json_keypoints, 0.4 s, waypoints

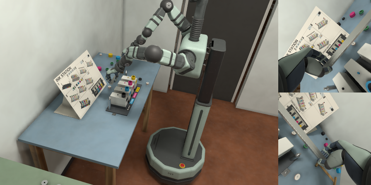R 511 -31 997, 0 0 -100, 100 7 0, 15, tips 13 25 104, 18 53 105, 3 53 105, -10 52 103. L 508 263 996, 0 0 -100, -100 4 0, 15, tips 12 -25 104, 18 -53 105, 3 -53 105, -11 -52 103. Base. Camera 38 1474 1864, 18 -78 -59, -96 -28 7
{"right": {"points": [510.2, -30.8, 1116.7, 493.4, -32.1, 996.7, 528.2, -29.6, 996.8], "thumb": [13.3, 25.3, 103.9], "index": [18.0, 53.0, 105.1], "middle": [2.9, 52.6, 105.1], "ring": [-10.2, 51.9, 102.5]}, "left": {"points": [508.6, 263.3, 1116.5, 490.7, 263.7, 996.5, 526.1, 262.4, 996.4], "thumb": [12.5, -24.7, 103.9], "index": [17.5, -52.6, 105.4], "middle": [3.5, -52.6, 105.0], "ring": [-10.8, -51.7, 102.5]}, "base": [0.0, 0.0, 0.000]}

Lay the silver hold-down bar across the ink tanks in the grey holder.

{"right": {"points": [495.8, 31.8, 1093.9, 486.3, 31.4, 973.9, 506.3, 32.8, 974.0], "thumb": [14.2, 42.2, 98.0], "index": [17.6, 45.0, 103.0], "middle": [3.2, 47.8, 103.2], "ring": [-9.9, 48.7, 101.4]}, "left": {"points": [493.6, 325.9, 1093.0, 483.2, 326.5, 973.0, 503.2, 325.8, 973.0], "thumb": [13.6, -43.7, 97.9], "index": [17.5, -42.6, 101.4], "middle": [3.6, -49.2, 103.7], "ring": [-10.4, -48.3, 101.4]}}
